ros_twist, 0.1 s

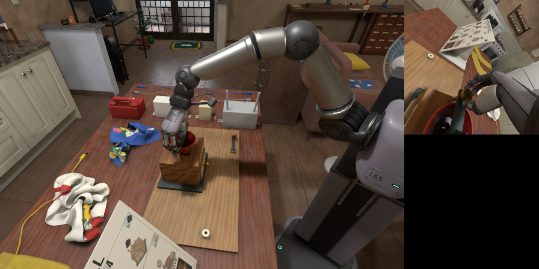R 433 -492 1060, 0 0 -100, 97 24 0, 14, tips 7 26 104, 22 52 104, 3 53 104, -8 33 52. Base. Camera 713 -104 1501, -54 -54 -65, -70 72 -1

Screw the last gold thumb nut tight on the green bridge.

twist: {linear: {x: -0.003, y: -0.004, z: -0.001}, angular: {x: -0.08, y: 0.00, z: -1.83}}
gripper: {position: 0.001}
thumb: {thumb_x: 0.003, thumb_y: -0.059, thumb_z: 0.049}
index: {index_x: 0.004, index_y: 0.041, index_z: 0.019}
middle: {middle_x: -0.007, middle_y: 0.028, middle_z: 0.020}
ring: {ring_x: 0.000, ring_y: 0.000, ring_z: 0.000}
cmd_vel: {linear: {x: 0.000, y: 0.000}, angular: {z: 0.00}}
